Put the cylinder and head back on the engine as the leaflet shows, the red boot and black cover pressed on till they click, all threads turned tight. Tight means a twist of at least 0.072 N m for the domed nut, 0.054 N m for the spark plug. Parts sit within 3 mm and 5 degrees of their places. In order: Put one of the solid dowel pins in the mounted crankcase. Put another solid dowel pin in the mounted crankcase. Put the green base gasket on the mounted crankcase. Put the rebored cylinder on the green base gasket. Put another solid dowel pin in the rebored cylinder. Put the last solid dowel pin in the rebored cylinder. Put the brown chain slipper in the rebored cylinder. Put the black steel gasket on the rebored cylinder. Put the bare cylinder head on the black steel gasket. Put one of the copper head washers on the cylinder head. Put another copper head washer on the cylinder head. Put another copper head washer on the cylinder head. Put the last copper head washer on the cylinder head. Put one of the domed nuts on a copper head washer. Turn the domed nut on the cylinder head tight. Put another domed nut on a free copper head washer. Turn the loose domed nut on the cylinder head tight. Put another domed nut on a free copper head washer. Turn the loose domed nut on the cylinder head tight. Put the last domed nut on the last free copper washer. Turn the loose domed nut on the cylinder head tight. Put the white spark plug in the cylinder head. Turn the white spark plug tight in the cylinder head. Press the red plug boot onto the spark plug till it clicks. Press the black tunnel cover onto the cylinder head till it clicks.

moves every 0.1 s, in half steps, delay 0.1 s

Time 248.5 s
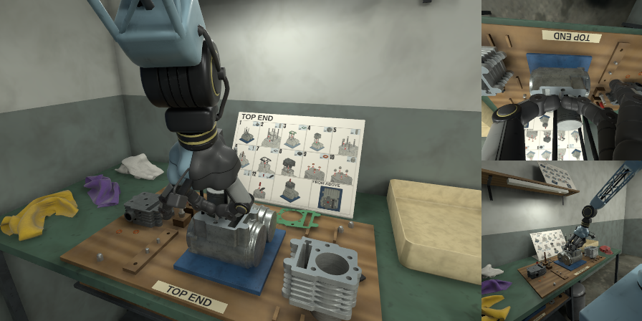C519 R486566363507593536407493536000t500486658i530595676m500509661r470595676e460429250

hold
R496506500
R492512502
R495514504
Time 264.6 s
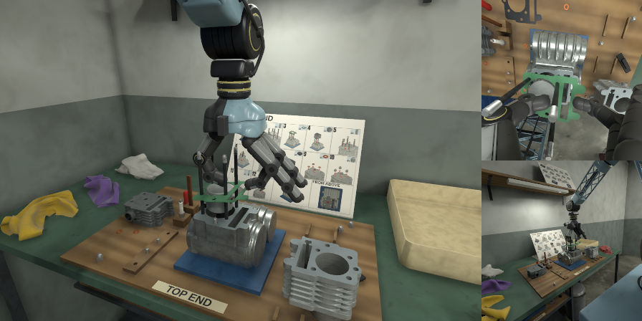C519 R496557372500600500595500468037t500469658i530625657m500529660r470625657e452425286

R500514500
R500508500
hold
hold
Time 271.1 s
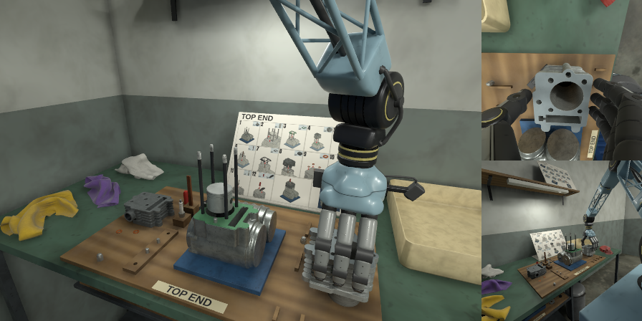C519 R546581353500600500458500409111t500432676i530566678m500566678r470566678e474442294

Rt500503500i500499500m500498500r500498500
Rt500507500i500495500m500495500r500495500
Rt500510500i500492500m500491500r500492500
Rt500510500i500489500m500489500r500490500
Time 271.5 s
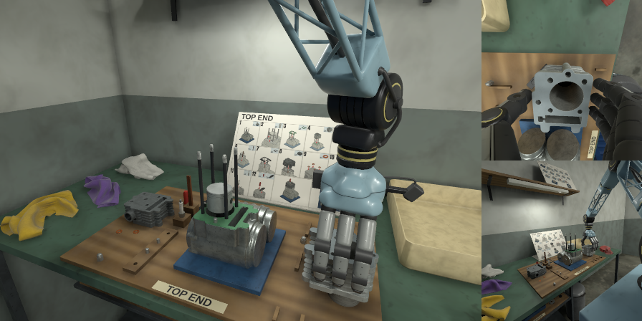C519 R546581353500600500458500409105t500435676i530564678m500563678r470563678e474442294

Rt500508500i500489500m500489500r500489500
Rt500494500i500489500m500489500r500489500
Rt500505501i500497500m500497500r500495500
Rt500520499i500494500m500493500r500490500
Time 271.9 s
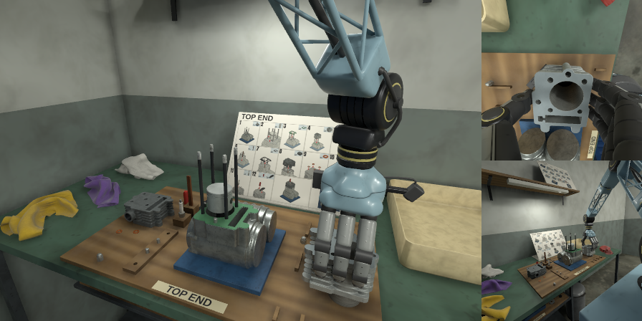C519 R546581352500600500458500409091t500437676i530552678m500552678r470555678e474442294

Rt500534496i500491499m500490499r500488499
Rt500531496i500490499m500488499r500486499
Rt500534495i500482498m500481498r500478498
Rt500532495m500480498r500477498
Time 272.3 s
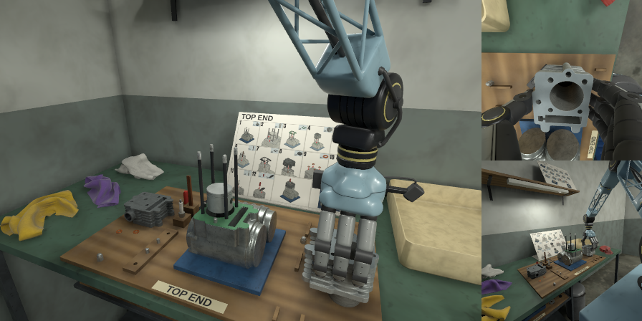C519 R546581352500600500458500409088t500443676i530553678m500554678r470557678e474442294

hold
R500496500
R500480500
R500460500500496500500e490486485
R500440500500482500500
R501424498500464500500
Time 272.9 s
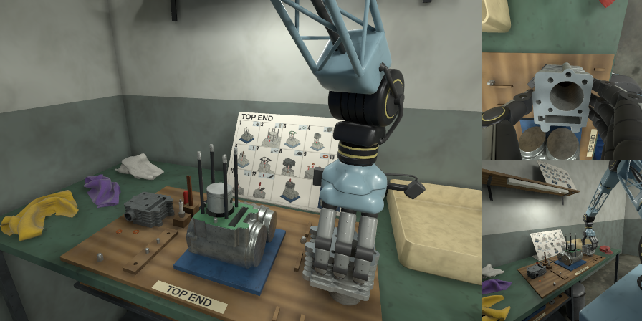C519 R546577353500600500460500408087t500442676i530553678m500553678r470556678e473440292

R500414500500444500500
R497406501500428500500e483476461
R489404503500418500500e480476457
R480408507500412500500e478476461
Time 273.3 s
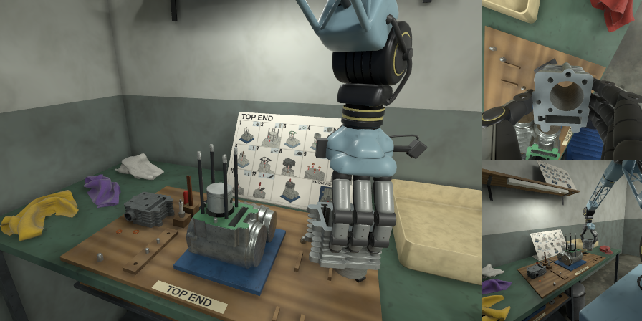C519 R546561353500600500502500400087t500442676i530553678m500553678r470556678e469435285

R463412514500410500500e471474466
R452416517500412500500e467472468
R441422520502412501500
R436426522502412501500
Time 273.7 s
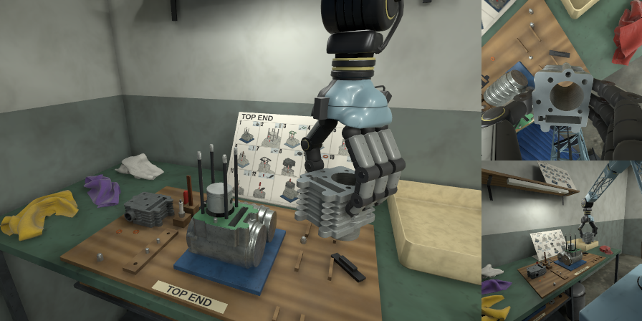C519 R538544355500600500561500421087t500442676i530553678m500553678r470556678e462430278

R432428524500412500500
R432428524500412500500e469478478
R432426524499410502500e472482476
R433428523499410502500e473484478
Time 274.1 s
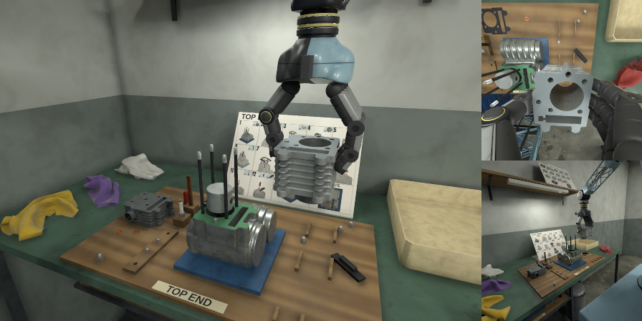C519 R524531360501600500596500472087t500442676i530553678m500553678r470556678e455425274

R432426524499412502500e471484482
R432426524499412502500e475486484
R435426524501412503500e477488483
R434428525501412503500e481490485
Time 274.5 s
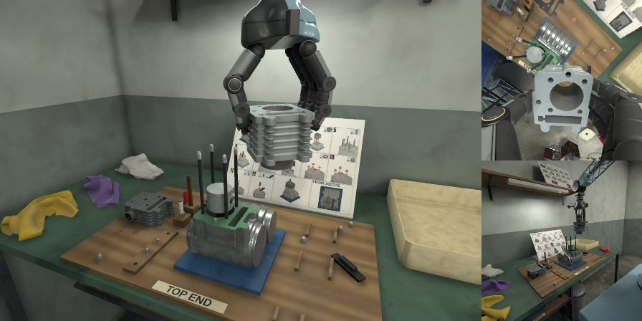C519 R511517365500600500594500535087t500442676i530553678m500553678r470556678e449421270

R432428524499412502500e484492487
R435432524500414500500e489494487
R444460519499428502500e501500489
R457496515499444502500
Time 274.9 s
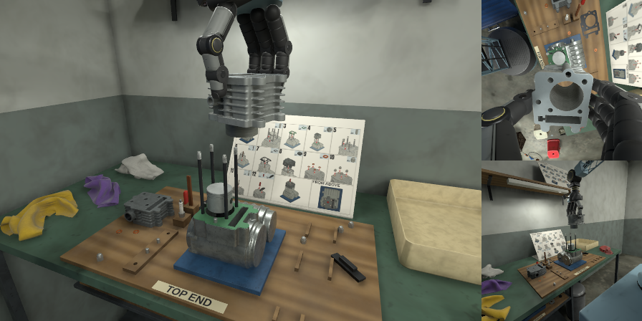C519 R497504370500600500556500583087t500442676i530553678m500553678r470556678e446420267

R479530509499468502500
R492542502
R498528499
R500508500
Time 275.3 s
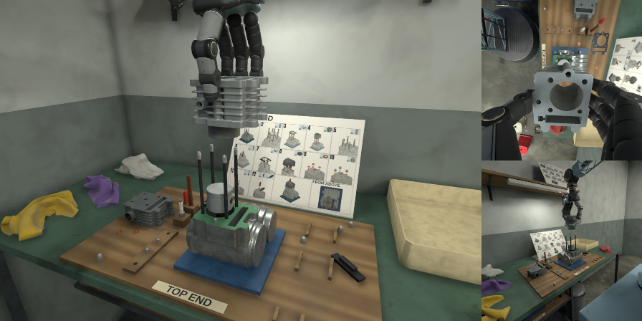C519 R493510371499600499538501592087t500442676i530553678m500553678r470556678e449421267

R500494500
hold
hold
hold
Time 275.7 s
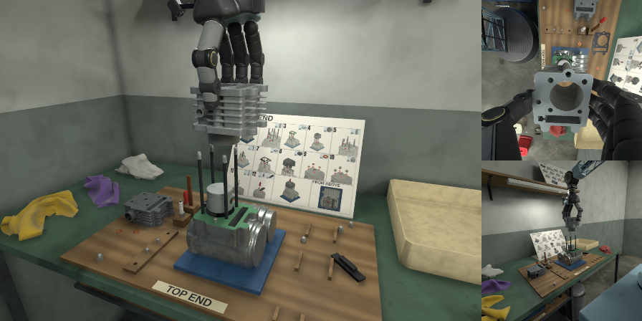C519 R493511372499600499539501592087t500442676i530553678m500553678r470556678e449421267

hold
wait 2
R493496501
R486500504
R481504506498498499500
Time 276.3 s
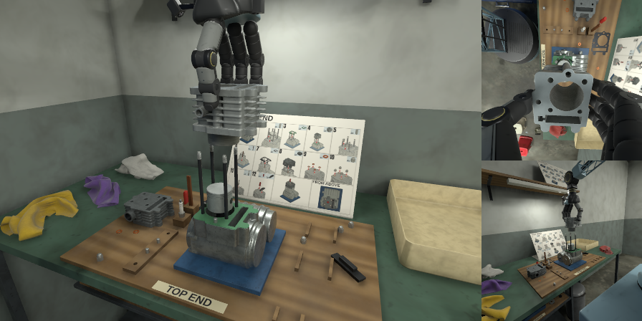C519 R492511372499600500539501592087t500442676i530553678m500553678r470556678e448421268

R483506507
R489514503
R496524503e516508500
R500532500e521512500
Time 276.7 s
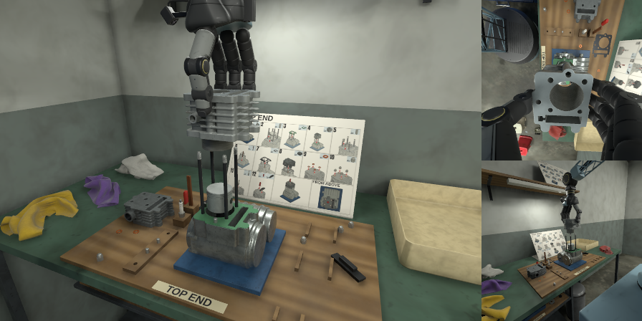C519 R490515373500600499538501593087t500442676i530553678m500553678r470556678e449421268

R500532500499500502500e517510502
R498522499
R498516499
R501514498
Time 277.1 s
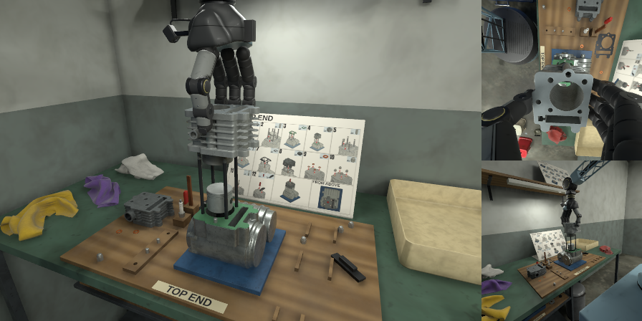C519 R490522373499600498538502593087t500442676i530553678m500553678r470556678e452423269

R500512500
R499504502
R498498499
hold
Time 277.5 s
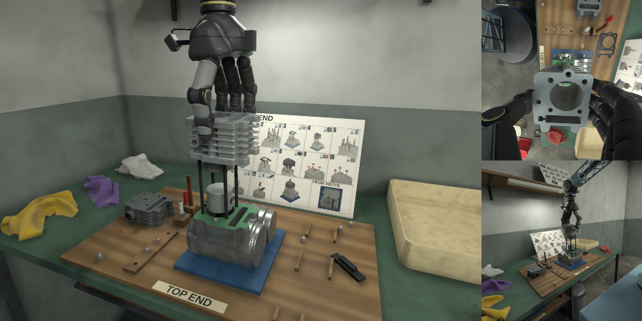C519 R490525373499600498538502593087t500442676i530553678m500553678r470556678e453423269

hold
R500506500
R501520498
R500536500
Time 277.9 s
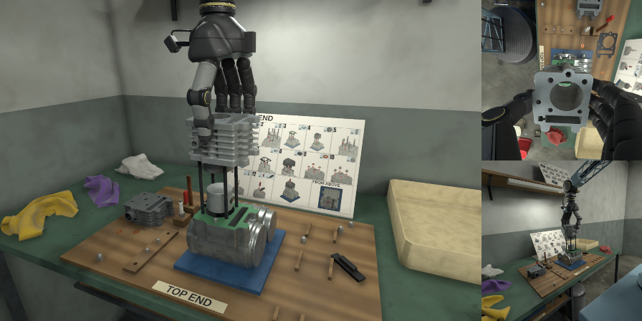C519 R490527373499600498538502593087t500442676i530553678m500553678r470556678e453424270

R500546500
R498552499e527514505
R501554498
R501554498
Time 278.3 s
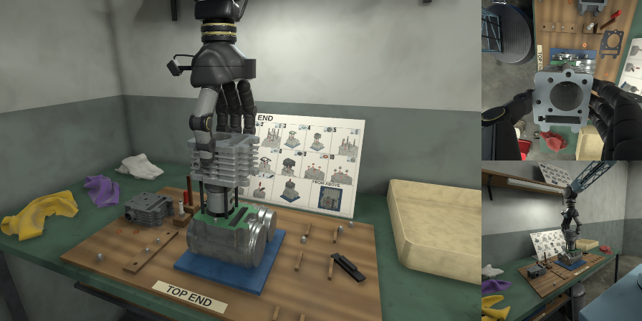C519 R490538373499600498538502593087t500442676i530553678m500553678r470556678e459427271

R500554500
R500554500
R500550500
R500540500e520516504
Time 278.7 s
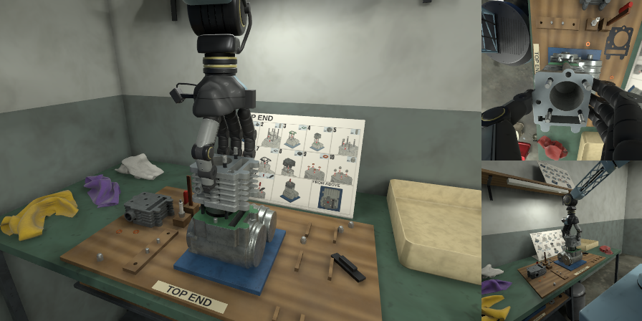C519 R490550373499600498538502592087t500442676i530553678m500553678r470556678e463430274

R500526500
R500518500
R500516500
hold
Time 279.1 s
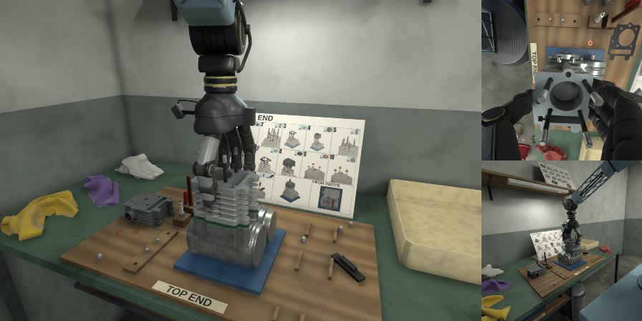C519 R490556373499600498538502593087t500442676i530553678m500553678r470556678e466432275

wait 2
R500496500
R498502499t500527497i500489499r500486500
Rt500520500i500498501m500489501r500492502
Rt500498505i500525502m500506504r500523502
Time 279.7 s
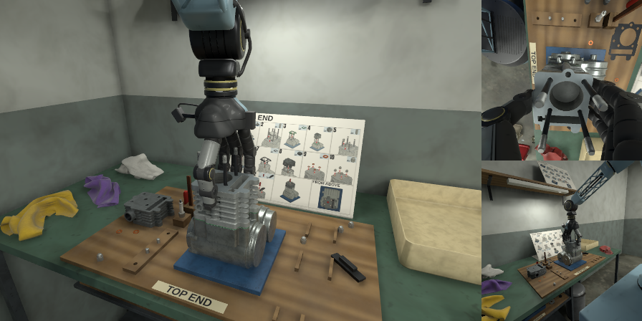C519 R490557373499600499538502593088t500442676i530553678m500553678r470556678e466432275

R500502500t500477504i500556490m500526503r500543495
Rt500468500i500560482m500533499r500564478
Rt500471497i500541482m500524498r500547478
Rt500483496i500519488m500515497r500522486
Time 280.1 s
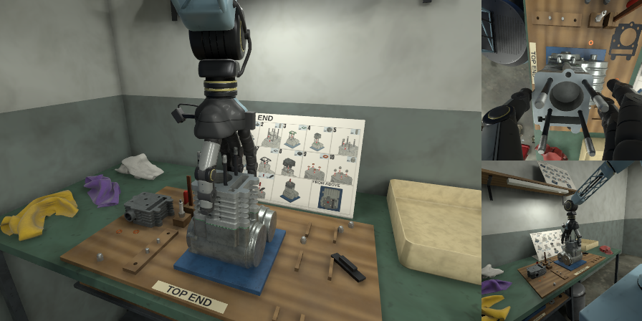C519 R490557373499600498538502593138t500419679i530608668m500581681r470609669e466432275

Ri500509493m500507498r500509493
Rt500496499i500507494
R500498500
R500488500
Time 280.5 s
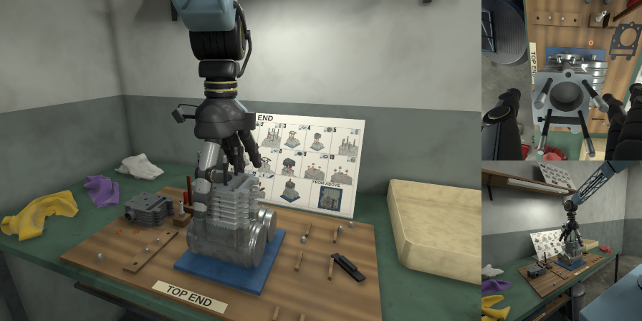C519 R490557373499600498538502593152t500408676i530623658m500590678r470624658e466432275

R500474500
R498460499
R499452497
R500446500e481484485
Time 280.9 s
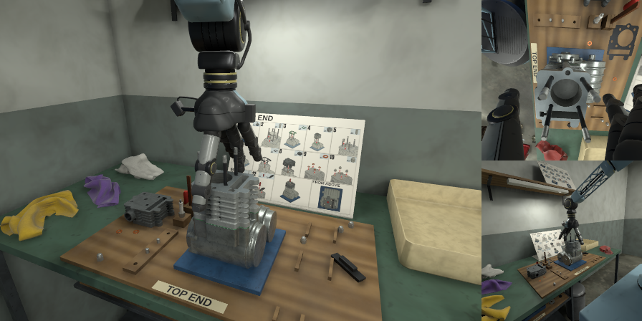C519 R490551373499600498538502593152t500407676i530624657m500591678r470625657e463430274

R500442500t500502500m500498500e481486485
R498442499500498500500t500506499m500495500e478486486
R492442502500494500500t500508499m500492500
R480458507499482497500t500509499m500490500
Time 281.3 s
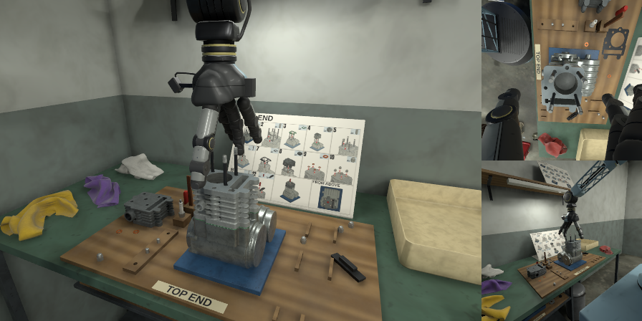C519 R490539373500600499537501593151t500412677i530624657m500587678r470625657e458426271

R466480511500468496500t500510500m500490500
R456502515499456493500t500509500m500489500
R450514516499452493500t500508500m500490500e504502502
R450520516501452494500t500506500m500489500e511506501
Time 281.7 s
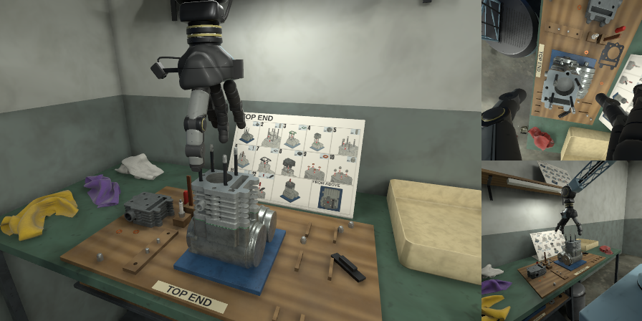C519 R483536375504600499514500599127t500423676i530624657m500573678r470625657e456425271

R452520517501452494500t500506500m500489500
R450518516503452495500t500507500m500489500
R447520517503450495500t500507499m500489500
R451520514503450495500t500508499m500489500e514508496
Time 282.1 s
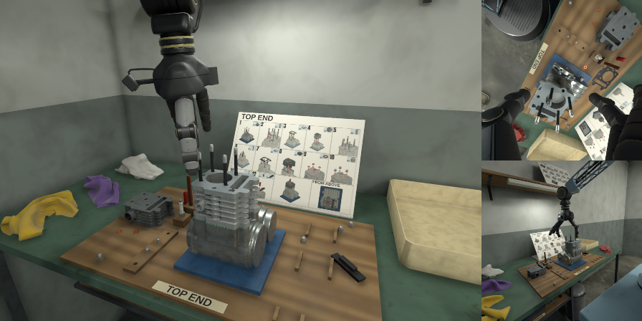C519 R472540378508600502479500598107t500430677i530624657m500560678r470625657e457426271

R451520514506452494500t500508499m500489500e518510496
R450520516506452494500t500509500m500488495e521512495
R451520514505452496500t500509500m500488490e522514498
R451520514506452497500t500510500m500489486
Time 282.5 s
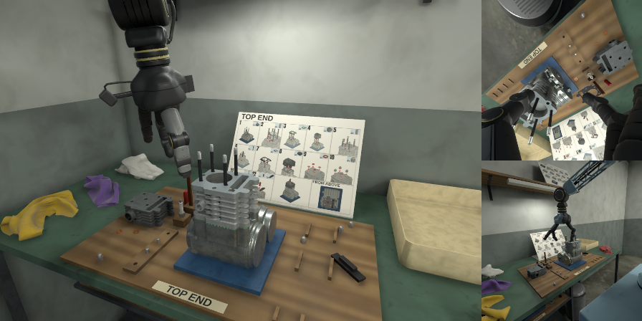C519 R462545381510599508446499584083t500439676i530624657m500545676r470625657e461428271

R453518515506452497500t500509500m500490487
R451518514506452497500t500509498m500490491
R452520517505452498500t500510494m500490496
R452522517507450499500t500511489m500491499e544532503
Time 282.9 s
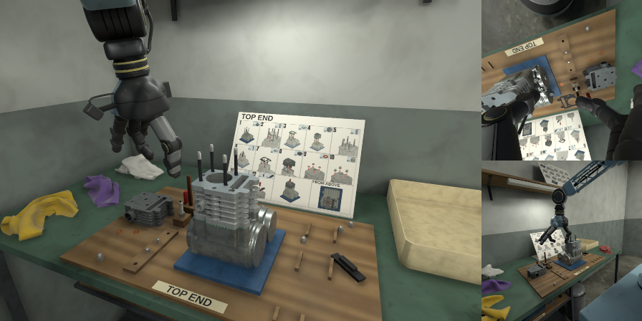C519 R452548385509598515421497561059t500450675i530624657m500532661r470625657e466432271

R454526514507450499500t500511485m500490500e550538504
R458536514507452499500t500510487m500495500e552542510
R464550512507456499500t500510492m500494500
R476566510506464501500t500508497m500495500
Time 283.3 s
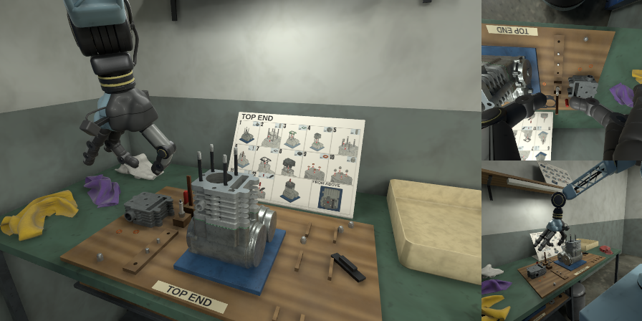C519 R443555388503598522405496530034t500464659i530624657m500522660r470625657e476440274

R491574504504472500500t500506500
R503578499502482501500t500505501e538540526
R513578498502492501500t500506501e532536524
R518578496502498501500t500506500e525530525
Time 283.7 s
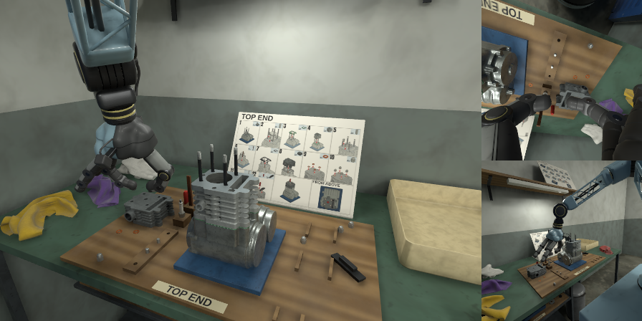C519 R441570389498597524401495512022t500472658i530624657m500518660r470625657e484448279

R519576494t500506500e520526527
R518572496t500505500e518526526
R519566494t500501499m500499499e518526526
R515556494t500503498i500497503m500494497r500497503e515524522
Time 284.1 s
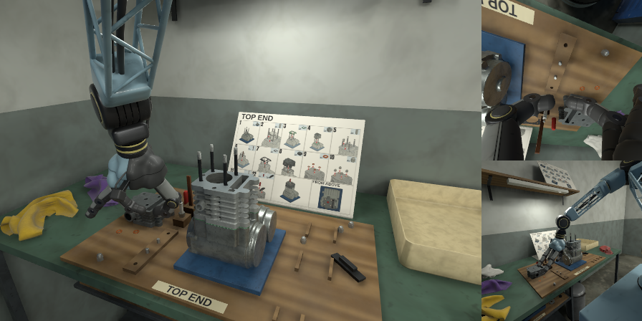C519 R445585388497597525401494512016t500478658i530624657m500517660r470625657e488454285

R511544497t500502500i500501500m500501500r500500499e513520518
R505536498t500503499i500499501m500497499r500498501
R503526499t500501500i500501499m500503501r500501499
R501514498t500501500m500502501r500503497
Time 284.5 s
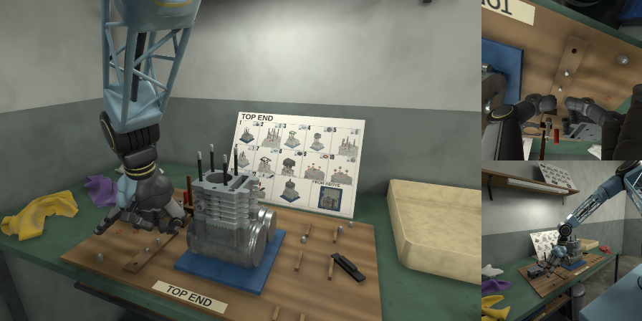C519 R447594387497597525401494512012t500480657i530624658m500515659r470620661e490457288

Rr500503497
Rr500505496
hold
R500500500r500505496
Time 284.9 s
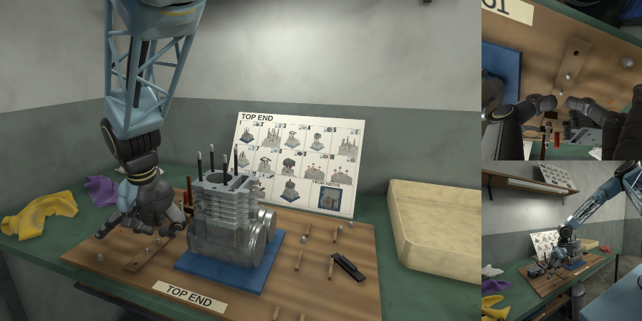C519 R447595387498597525401494512013t500480658i530624657m500517660r470621661e490457289

R500510500498500499500r500504496
R497522501r500502498
R497526501
R498520499
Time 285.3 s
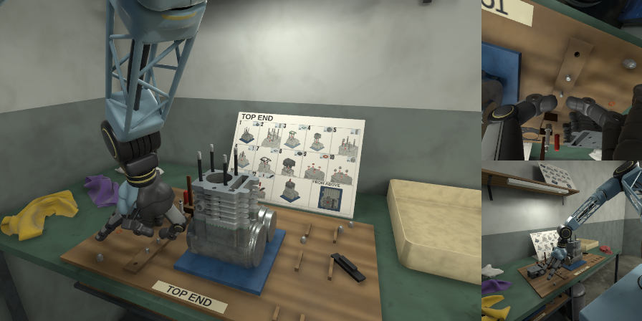C519 R447598387498597524401495512013t500480658i530624657m500517660r470625657e490459291

R501510498
R500504500500498500500
hold
Rt500503500m500497500
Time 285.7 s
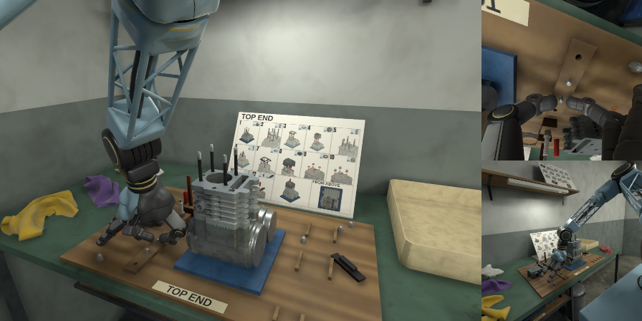C519 R447600387498597524401495511013t500480658i530624657m500517660r470625657e491459292

Rt500505500m500495500
Rm500495500
Rt500504500m500495500
Rt500504500m500495500
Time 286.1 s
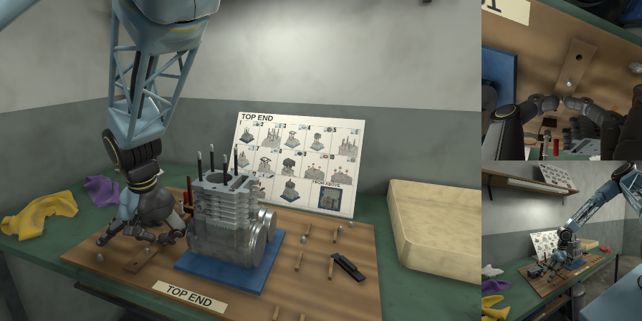C519 R447600387498597524401495511005t500485658i530624657m500513660r470625657e491459292

Rm500495500
Rt500501500m500499500
Rt500502498i500498502m500495497r500498502
Ri500495505r500494505
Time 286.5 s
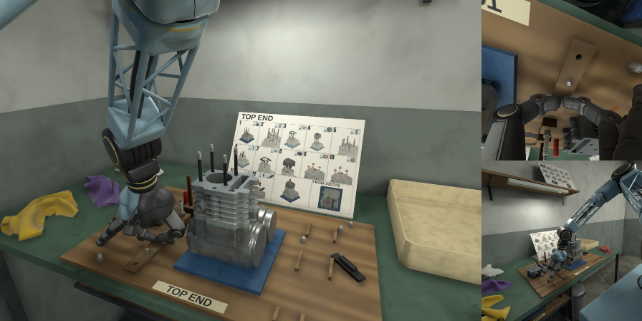C519 R447600387498597524401495511001t500486658i530624657m500510661r470625657e491459292

Rt500503498i500493506m500494497
Rt500504498m500493497r500494505
Ri500496503r500493505
Rt500505497i500495504m500492496r500493505
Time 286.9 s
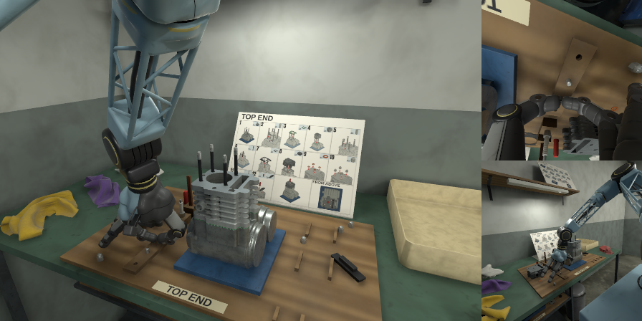C519 R447600387498597524401495511000t500486658i530618663m500510660r470618662e491459292

Rt500506497i500494504m500491495r500493505
Ri500494504r500493505
R499502502t500507496i500495503m500490494r500493504
Ri500494504m500489494r500494503
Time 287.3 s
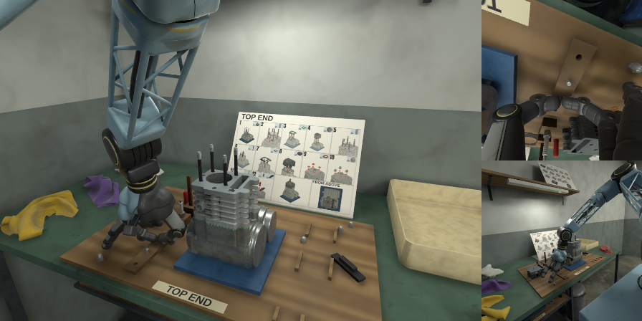C519 R447600387498597524401495511000t500486658i530611667m500510660r470610669e491459292

Ri500493504m500488493r500495503
Rt500508496i500493504r500496503
Rt500508495i500494503m500487492r500495503
R502498501t500509495i500494503m500486492r500495503
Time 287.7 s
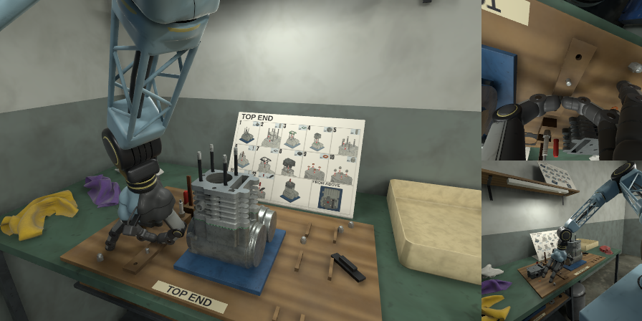C519 R447600387498597524401495511000t500486658i530604672m500510660r470603672e491459292

R500478500500504500500i500494503m500485491r500496502e495490488
R499456502500512500500i500495503r500496502e484472480
R497434501500530500500e460446481
R498422499500552500500i500497501r500497501e438424484
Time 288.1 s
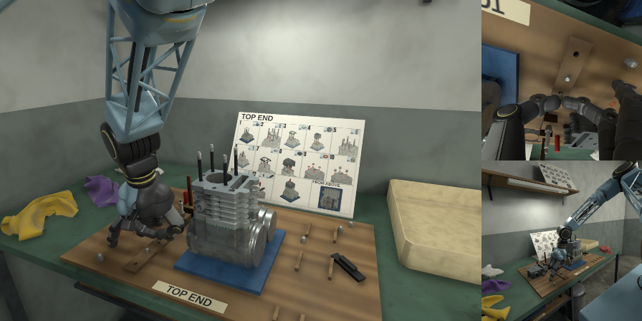C519 R447594387499597524402495517000t500486658i530598675m500509660r470598675e487454289

R498406499500570500500e416408486
R503396499500578500500r500498501e404406484
R514396499500584500500e399412481
R529402493499588502500e404424480
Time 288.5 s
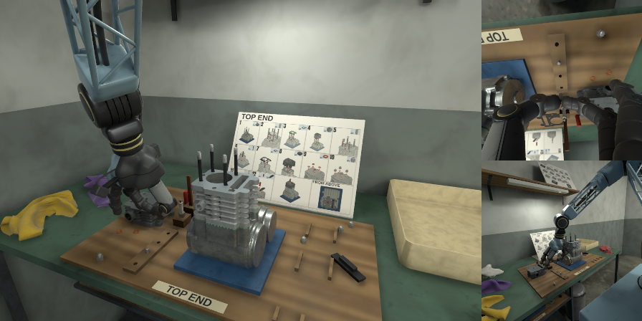C519 R448575387511597522422495562000t500486658i530595676m500509660r470596676e468435285

R550412488499590502500e415438481
R568420485500590500500e429452484
R582428483500590500500e444466490
R588434480500588500500e456476497
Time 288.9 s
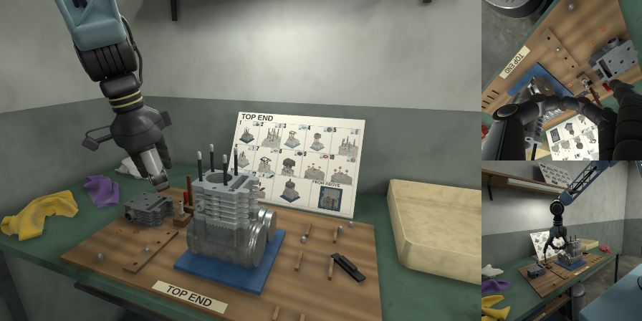C519 R459558385522597511475495597000t500486658i530595676m500509660r470595676e453424282

R586442481499580502500
R575450484500568500500
R554474489498548499500
R533498493498530499500
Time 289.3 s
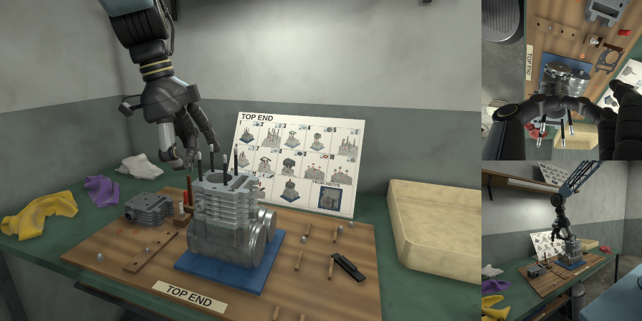C519 R475546381524597499528494596000t500486658i530595676m500509660r470595676e448422282

R515510497498514499500
hold
hold
hold
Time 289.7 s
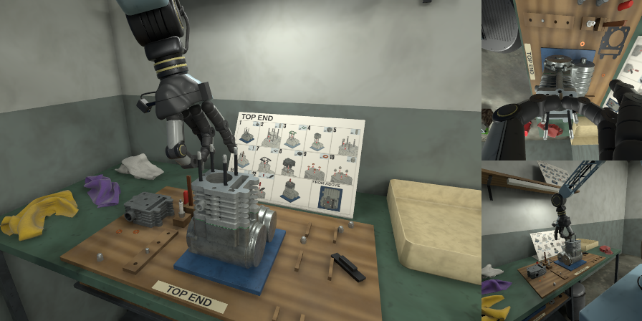C519 R478547380524597496537495593000t500486658i530595676m500509660r470595676e449423283

R498506499
R496512498
R499512497
R504510497
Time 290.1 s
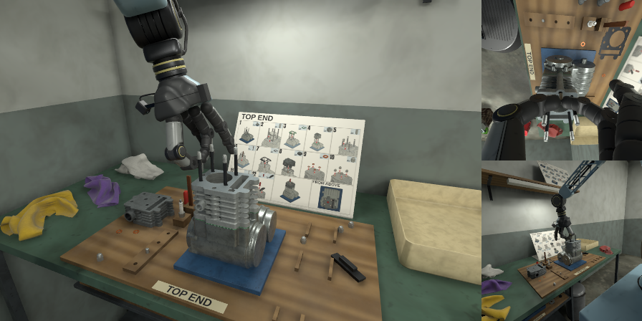C519 R478549380524597496537495593000t500486658i530595676m500509660r470595676e449423284

R505508498
R503508499e512506500
R500512500
R500514500
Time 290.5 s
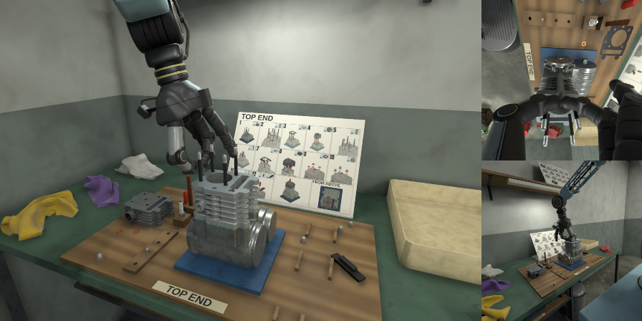C519 R478550380524597496537495593000t500486658i530595676m500509660r470595676e451424284

R500510500
R500504500
hold
hold
